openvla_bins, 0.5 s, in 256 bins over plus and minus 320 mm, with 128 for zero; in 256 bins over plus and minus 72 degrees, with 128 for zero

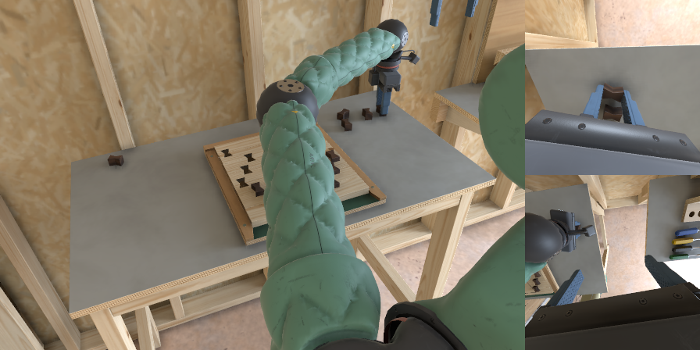R 486 -406 1078, 6 79 60, 90 -31 32, 110. L 353 -202 1243, 6 79 60, 9 60 -80, 33. Camera 641, -6 -79 -61

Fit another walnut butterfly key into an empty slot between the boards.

128 128 128 128 128 128 255 123 118 117 128 127 128 54
